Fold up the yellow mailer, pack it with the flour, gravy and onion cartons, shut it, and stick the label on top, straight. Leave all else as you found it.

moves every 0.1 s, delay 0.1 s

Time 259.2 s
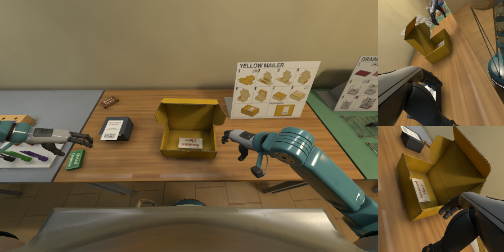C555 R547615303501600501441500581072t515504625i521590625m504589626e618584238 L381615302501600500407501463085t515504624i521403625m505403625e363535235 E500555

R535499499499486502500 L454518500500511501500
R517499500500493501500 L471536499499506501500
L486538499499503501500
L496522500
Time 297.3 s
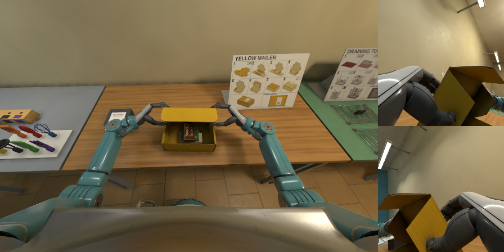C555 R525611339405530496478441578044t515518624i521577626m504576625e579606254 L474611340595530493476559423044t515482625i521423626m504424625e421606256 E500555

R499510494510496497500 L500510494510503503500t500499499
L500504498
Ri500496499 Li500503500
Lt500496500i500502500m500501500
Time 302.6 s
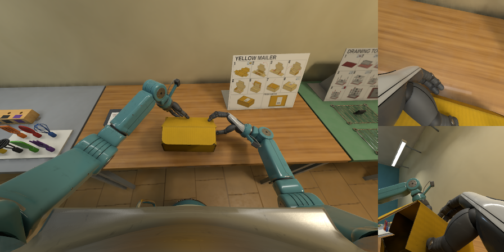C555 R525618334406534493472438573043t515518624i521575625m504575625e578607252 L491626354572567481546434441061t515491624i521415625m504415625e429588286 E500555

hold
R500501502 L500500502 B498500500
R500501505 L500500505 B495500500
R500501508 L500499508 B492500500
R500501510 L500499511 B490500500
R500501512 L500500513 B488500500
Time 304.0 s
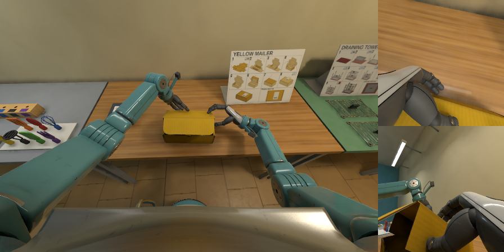C555 R525618346406534493472438573042t515518624i521575625m504575626e575602265 L491625366572567481546434441061t515491624i521415625m504415625e437579294 E500555

hold
Rm500495498
hold
hold
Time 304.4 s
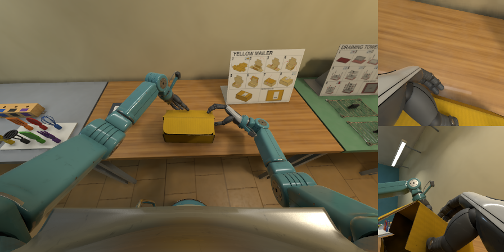C555 R525618346406534493472438573042t515518625i521575625m504575625e575602265 L491625366572567481546434441061t515491624i521415625m504415625e437579294 E500555

R520494498501501497500t500497500i500504500m500501499 L500500499
R537489495502502494500t500491499i500509500m500507499 L499500498
R534485492503504489500t500490499m500508499
R517484490504506485500t500494500m500507500
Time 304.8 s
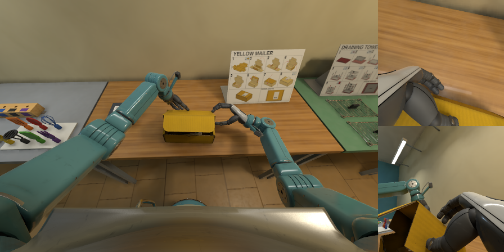C555 R535616345409540496469439573052t515513624i521581625m504579624e583602260 L491625366572567481546434441061t517491624i521415625m504415625e436579293 E500555

R504483489505506482500m500504501 Lt498501500
R500484488506506482500
R499485488506506483500
R498485489505506483500 Lt497500500
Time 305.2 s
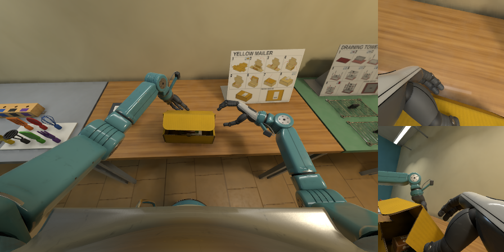C555 R537610341420560506461442571060t515509624i521584625m504584625e591602252 L491625366572567481546434441062t517492624i521415625m504415625e436580293 E500555

R497485489505507482500
R496486488506507482500 Lt497500500
R494486488506506483500 Lt496499500
R492485488506507483500
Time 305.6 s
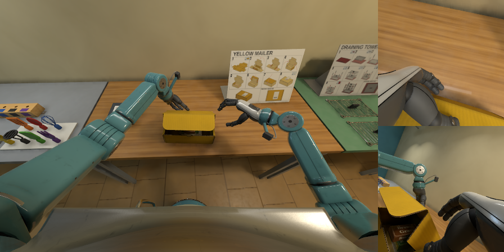C555 R537604336443579520453448571060t515509624i521584625m504585625e601598246 L491625366572567481546434441062t516492624i521415625m504415625e436579293 E500555

R489486488506508483500 L500501500
R484486489507509484500
R473486490508510487500
R462486491509512491500
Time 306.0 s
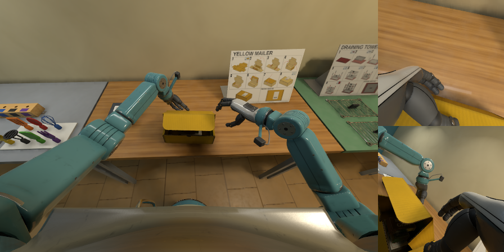C555 R532599332466588534450453572060t515509624i521584625m504585625e595602246 L491625366572567481546434441063t516493624i521415625m504415625e436579294 E500555

R453488493509512497500 Lt496498500
R447491495509512502500
R445492496509511504500e440515490
R445492496509511504500e454507496 Lt496497500
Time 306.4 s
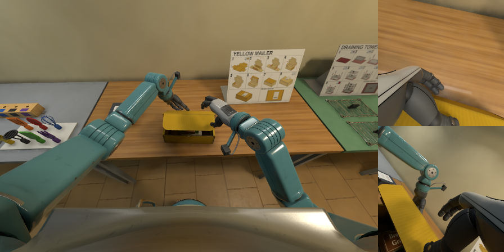C555 R511594329475583549462445574060t515509624i521584625m504585625e569611243 L491625366572567481546434441062t515493624i521415625m504415625e436579293 E500555

R448496497509510504500e467502502
R455501499508508504500e476500506
R472509503506505502500e493499508
R489515506e507499509 Lt497497500
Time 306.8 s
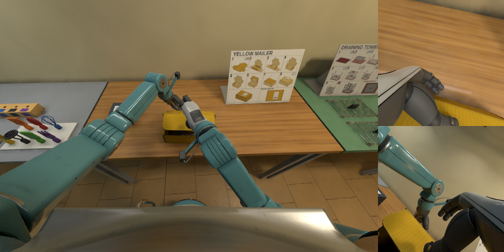C555 R491593329478575562475434571060t515509624i521584625m504585625e559611245 L491625366572567481546434441062t515492625i521415625m504415625e437579294 E500555

R498512505e509499506
Re505499502
R501501501
hold
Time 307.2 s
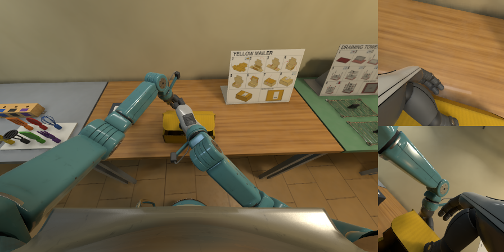C555 R489596330478574563475433570060t515509624i521584625m504585625e561611247 L491625366572567481546434441062t515492625i521415625m504415625e436579294 E500555

hold
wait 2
R501500501
hold
hold
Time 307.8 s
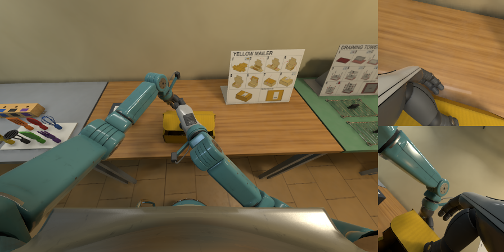C555 R490597330478574563475433570060t515509624i521584625m504585625e561611247 L491625366572567481546434441062t515492625i521415625m504415625e436579294 E500555

hold
R499507503497501499500
R499514505494501498500e502498511 Lt498497499
R499517506492500498500e507496518
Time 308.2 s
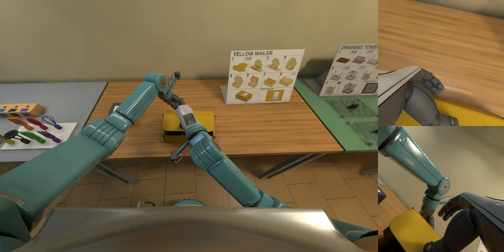C555 R490599331480577561475436572060t515509624i521584625m504585625e561611248 L491625366572567481546434441062t515492625i521415625m504415625e436579294 E500555

R500518508492500498500e504496516
R499517509492500497500e499497512
R499515510492500497500 Lt499499500
R499515511492500497500 Lt500501500
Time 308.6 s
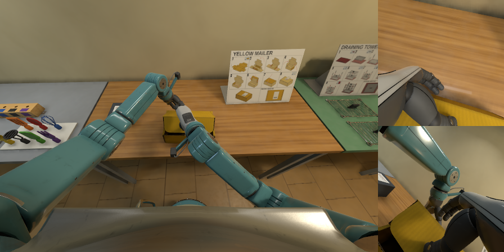C555 R490606334483584552473446579060t515509624i521584625m504585625e562609254 L491625366572567481546434441059t513489624i521415625m504415625e436580293 E500555

R500515512492500498500e500494517 Lt502502501
R500515512491500497500e504491523
R500515511490500497500e501491522 Lt501502500
R499516506489500496500 Lm499500500
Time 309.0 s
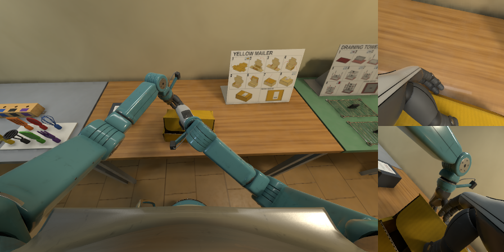C555 R489612338487591540471458586061t516508624i521584625m504585625e561606261 L491625366572567481546434441061t515491625i521415625m505414625e436580293 E500555

R499517500490500497500
R499516494493500498500
R499516491494500498500t499503500
R498514489492500497500t499503500
